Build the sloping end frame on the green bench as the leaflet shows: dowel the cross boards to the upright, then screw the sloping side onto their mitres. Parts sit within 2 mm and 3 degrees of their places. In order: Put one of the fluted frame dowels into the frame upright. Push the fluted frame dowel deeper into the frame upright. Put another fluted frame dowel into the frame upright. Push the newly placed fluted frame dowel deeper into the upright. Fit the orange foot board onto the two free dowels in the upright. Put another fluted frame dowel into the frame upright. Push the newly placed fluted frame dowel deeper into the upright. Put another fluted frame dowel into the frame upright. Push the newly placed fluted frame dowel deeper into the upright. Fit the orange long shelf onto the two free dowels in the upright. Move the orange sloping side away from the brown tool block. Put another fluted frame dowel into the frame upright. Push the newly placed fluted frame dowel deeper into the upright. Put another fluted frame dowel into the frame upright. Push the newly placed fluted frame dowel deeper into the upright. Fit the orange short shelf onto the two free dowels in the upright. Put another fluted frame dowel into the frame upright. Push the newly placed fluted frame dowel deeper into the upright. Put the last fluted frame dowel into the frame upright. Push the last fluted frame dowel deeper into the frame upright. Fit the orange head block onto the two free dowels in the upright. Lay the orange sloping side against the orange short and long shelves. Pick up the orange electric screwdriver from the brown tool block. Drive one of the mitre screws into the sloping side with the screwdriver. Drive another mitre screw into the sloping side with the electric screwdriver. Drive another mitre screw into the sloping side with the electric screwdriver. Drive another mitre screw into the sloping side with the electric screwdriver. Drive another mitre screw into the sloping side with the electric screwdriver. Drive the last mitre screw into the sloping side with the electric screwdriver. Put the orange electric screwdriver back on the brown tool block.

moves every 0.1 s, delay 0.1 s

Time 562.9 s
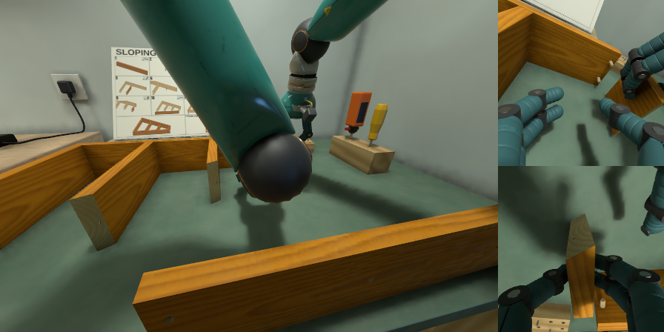C525 R528538361497598520402500482015t500483645i512516646m488516646e565445292 L506541342499540592591462517040t500529646i512472647m488472647e466456291 E500525

hold
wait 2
R501499500
hold
R501499501
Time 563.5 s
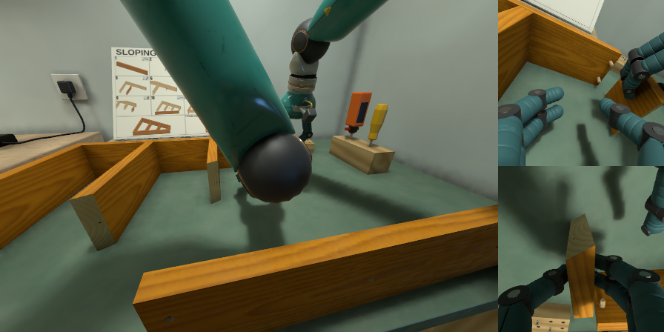C525 R528538361496598520402500482015t500483645i512516646m488516646e564445292 L506541342499540592591462517040t500529646i512472647m488472647e466456291 E500525

hold
R500500500
hold
R497501500500500501500
R490502502
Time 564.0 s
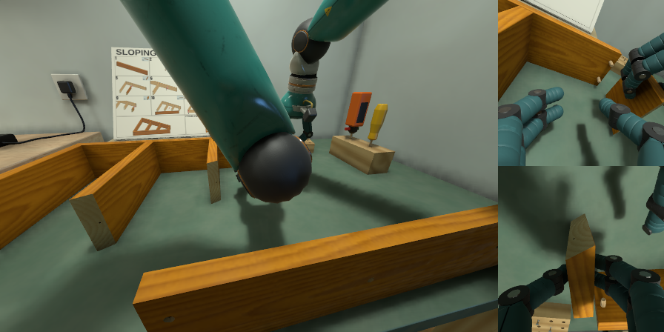C525 R528538361496598520402500482015t500483645i512516646m488516646e565445292 L506541342499540592591462517040t500529646i512472647m488472647e466456291 E500525

R485502503501499502500
R484502503501499502500
R487504502501499502500
R491505501
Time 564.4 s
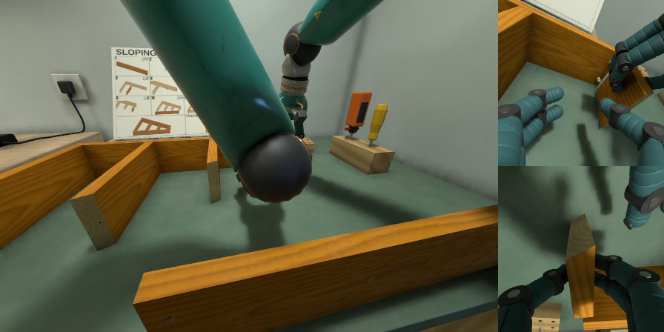C525 R522539362494598521402498481015t500483645i512516646m488516646e562447293 L506541342499540592591462517040t500529646i512472647m488472647e466456291 E500525

R495504501
R498501501500500501500
R500500500
hold
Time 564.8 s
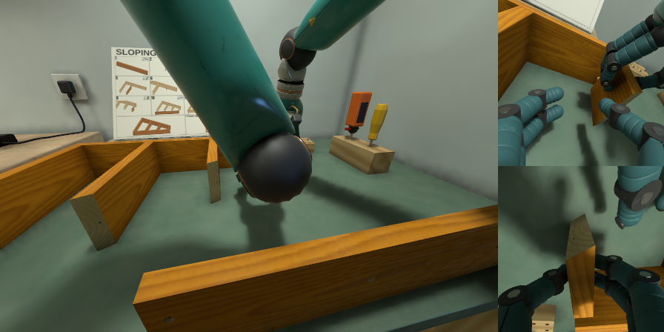C525 R520541363492597522402496480015t500483645i512516646m488516646e561449294 L506541342499540592591462517040t500529646i512472647m488472647e466456291 E500525

hold
hold
R499499501500500499500
R499499502
hold
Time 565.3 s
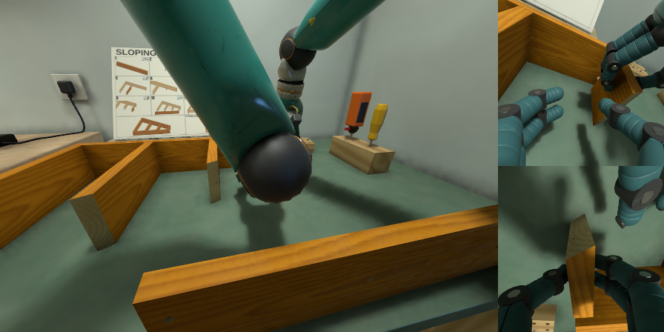C525 R520541363493597522402497480015t500483645i512516646m488516646e560449294 L506541342499540592591462517040t500529646i512472647m488472647e466456291 E500525

R500501502
R500501503
R499500504
R499499505
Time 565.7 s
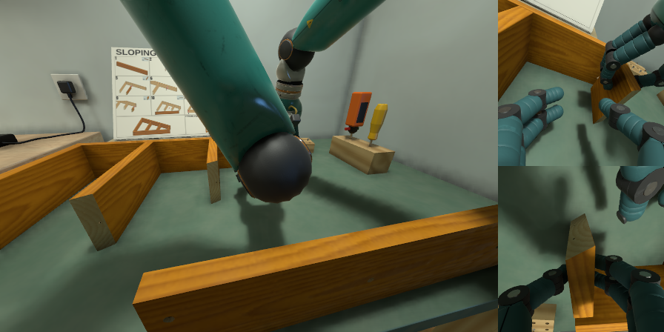C525 R520541364493597522402497480015t500483645i512516646m488516646e560450294 L506541342499540592591462517040t500529646i512472647m488472647e466456291 E500525

R499500505
R499500506
R498500506m500471484
hold
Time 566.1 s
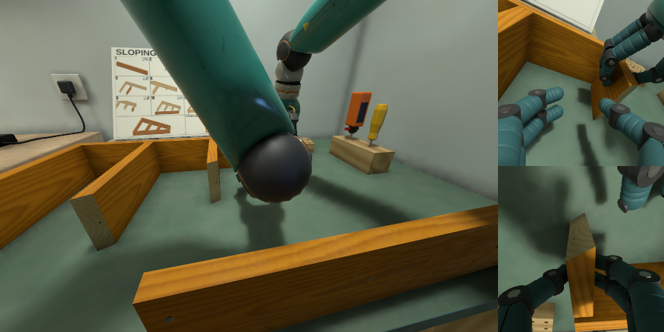C525 R520541366493598521402497480015t500483645i512516646m488516646e558453294 L506541342499540592591462517040t500529646i512472647m488472647e466456291 E500525

hold
hold
R500499502 L509502503
R501499500t500524489i500478490m500477489 L519505506t500496500i500504500m500504500
Rt500509497i500492497m500492497 L529507510t500495499i500504499m500503499
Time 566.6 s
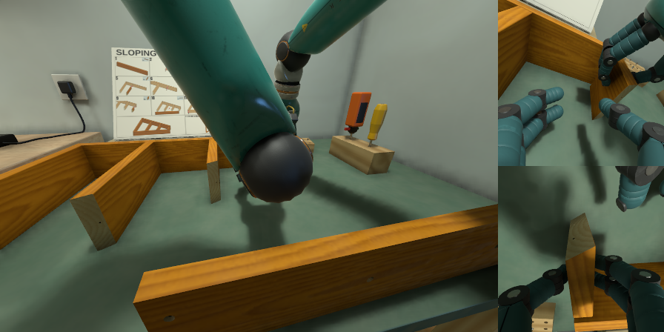C525 R520541366493598521402497480015t500483645i512516646m488515646e558453294 L508541343499539592591462517040t500529646i512472647m488472647e466457291 E500525

R500500501501500501500t500499500i500501500m500501500 L533508514t500485495i500512496m500512497
R500500505506501505500t500498500i500502500m500502500 L524510518t500497499i500503499m500502499
R500501509511502510500t500497500i500503500m500503500 L510510522t500489497i500509498m500509498
R500502510513502512500t500497500i500504500m500504500 L501511526t500506503i500496502m500497502
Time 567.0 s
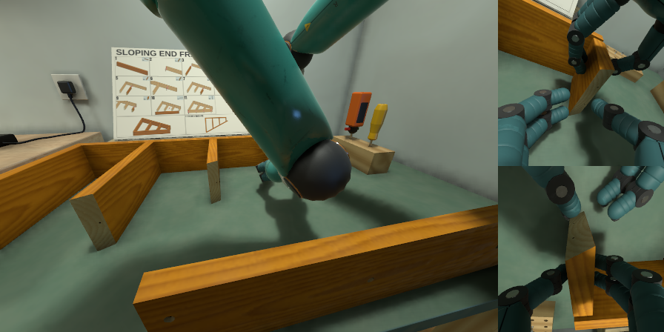C525 R520541367490596525402495481020t500481645i512517646m488518647e560452294 L520545349499540592591462517022t500519643i512481645m488480645e473464289 E500525

R500502508512502511500t500499500i500496500m500499500 L500511525e502514499
R500501504508501508500i500496500m500499500 L499508521t500508503m500495502
Rm500499500 L498506518i500503500m500499500
Rt500505499i500496499m500495499 L499504508t500500501i500504500
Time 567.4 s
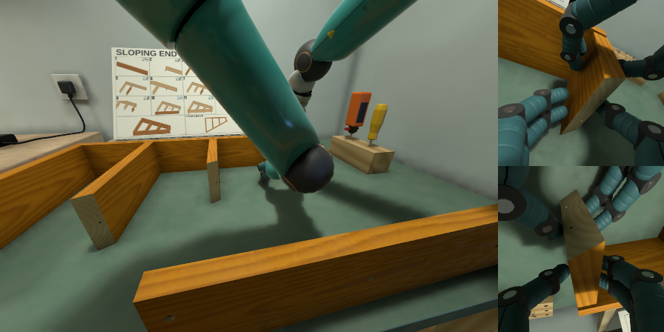C525 R519541370477589540403483481023t500479645i512517647m488519647e567449293 L520549359499540592591462517030t500524645i512478646m488477647e474470288 E500525

R500500500t500519492i500486494m500485494 L500500502t500499500i500505500
Rt500530484i500477489m500476489 Li500504500
Rt500532481i500474487m500473487 Li500504500
Ri500474487 Li500504500
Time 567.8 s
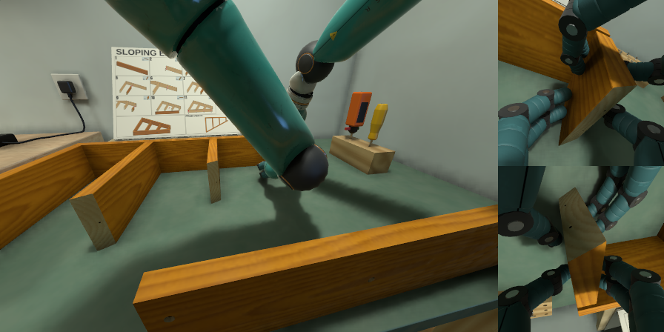C525 R519541370476588541403483481016t500483644i512515646m488517646e567449293 L520550361499540592591462517028t500524646i512482646m488476646e474472288 E500525

Li500504500
Rt500530483 Li500501500
Lt500486495i500509496m500510497
Lt500473488i500519491m500520493
Lt500466481i500526486m500528488
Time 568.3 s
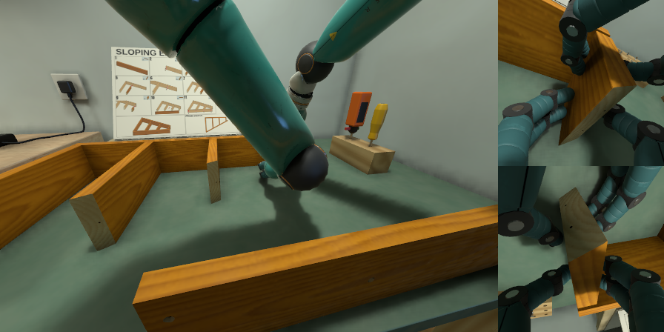C525 R519541370476588541403483481016t500483644i512515646m488517646e567449293 L520550361499540592591462517024t500521645i512485646m488477646e474472288 E500525

Lt500469483m500527489
Lt500469483i500526487m500527489
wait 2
R500499503 L500500503
R499499507 L499500507
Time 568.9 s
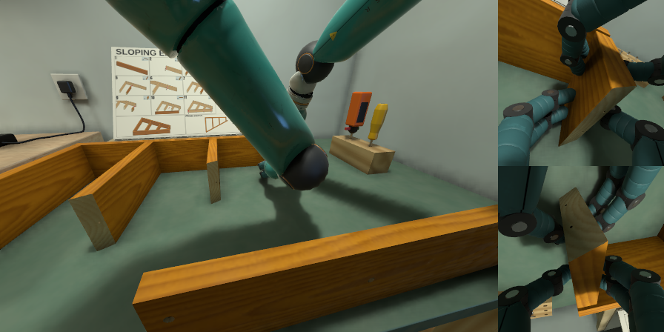C525 R519541370476588540403483481016t500483644i512515646m488517646e567449293 L520550361499540592591463517018t500518644i512487645m488479645e474472288 E500525

R498499511 L498500510
R497499514 L498500514
R497499516 L497500515
R497499518 L497500517
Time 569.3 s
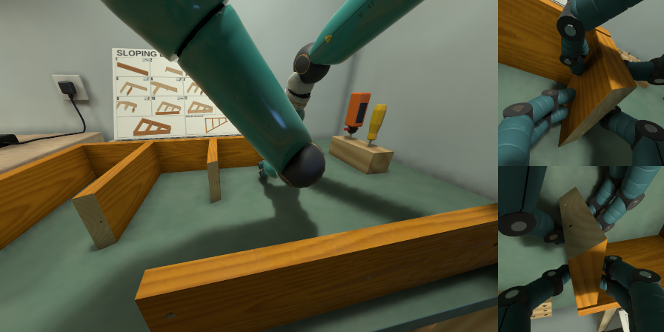C525 R519542372477589540403483481015t500483644i512515646m488517646e566452295 L519550363499540592591463517018t500518644i512487645m488479645e473473289 E500525

R497499519 L497500518
R497499519 L497500518
R497499518 L497500518
hold
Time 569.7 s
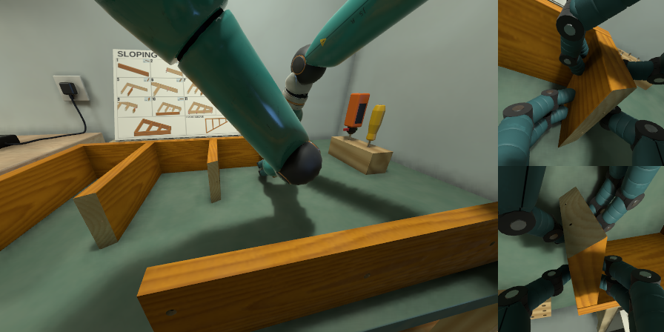C525 R518542375477589539403483481015t500483643i512515645m488517645e565456296 L519551365499541591591463517018t500518643i512487645m488479645e473474290 E500525

hold
R497498517 L497500517
R497498518 L497500518
L496500519
R497498518 L496500519
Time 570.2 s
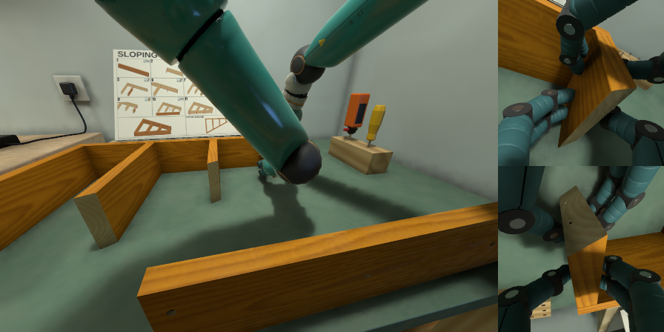C524 R518542375477589539403484481015t500483643i512515645m488517646e564456296 L519551365499541591591463518018t500517643i512486645m488479645e473474290 E500525

hold
hold
R499499509 L498500510
R500500501t500524488i500480492m500480492 L499500501t500476489i500520492m500520493
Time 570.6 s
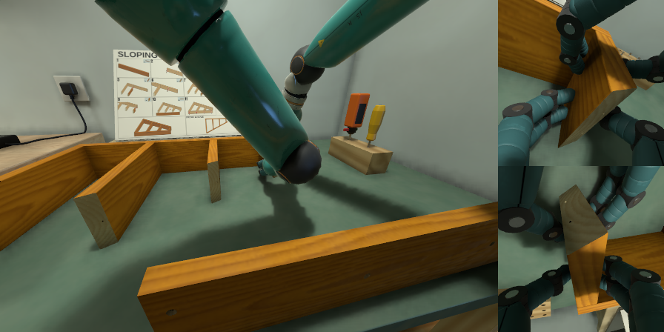C524 R518542375477589539403484481015t500484643i512515645m488517646e564457296 L519551365499541591591463517018t500517643i512486645m488479645e473474290 E500525

R501500500t500509497i500493498m500493498 L499500500501500499500t500491497i500507498m500507498
R500500501t500499500i500501500m500501500 Lt500501500i500499500m500499500
Rt500498500i500502500m500502500 Lt500502500i500498500m500498500
Rt500497500i500503500m500502500 Lt500502499i500497500m500497500
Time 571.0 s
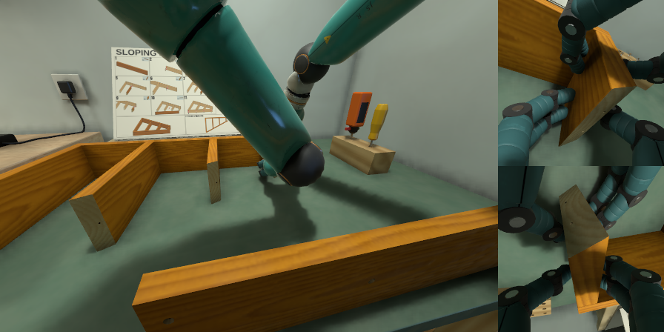C525 R519542373477588540403483481018t500482644i512516646m488518646e566453294 L519550363499540592591463517021t500519644i512486646m488478646e473473289 E500525

Rt500496500i500503500m500503500 Lt500502499i500496500m500497500
Rt500493501i500507500m500506500 Lm500497500
Rm500508500 Lt500502500m500499500
Rt500496501i500505500m500508500 Lt500501500m500502500
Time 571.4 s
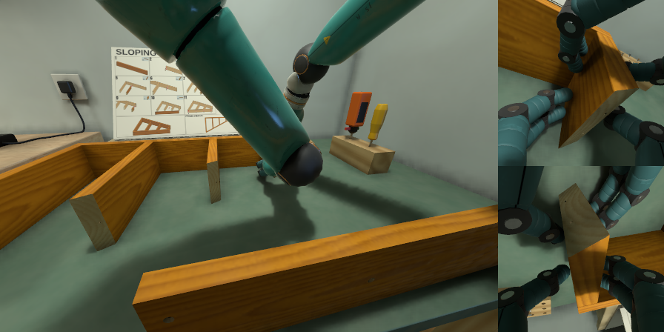C525 R519542374476588541403483481026t500478644i512520646m488521646e566453294 L519550364499540592591463517027t500522643i512482646m488474646e473473289 E500525

Rt500498501i500503500 L500500500
Rm500501500 Lt500502501i500494500m500501500
Rm500498500 Lt500503502i500494501m500499501
Li500494501
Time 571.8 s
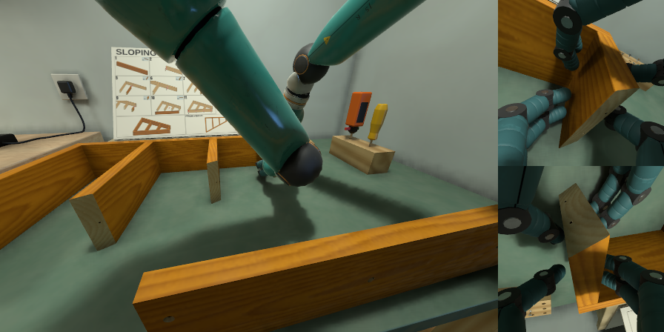C525 R519542374476588541403483481036t500473645i512525646m488528646e566453294 L519550364499540592591462517028t500523644i512480646m488476646e473473289 E500525

Lt500502501
hold
Lt500501500
Li500499500
hold
L501500500
hold
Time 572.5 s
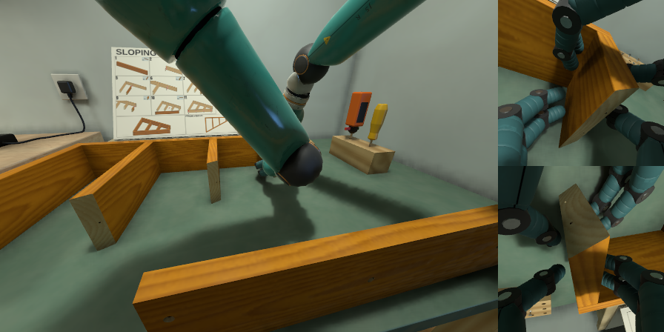C525 R519542374476588541403483481035t500473645i512526646m488526646e566453294 L519550364499540592591462517036t500527645i512474646m488474647e473473289 E500525

hold
hold
L500495489
R501498499 L500490477
R503489495 L501485465e502474500
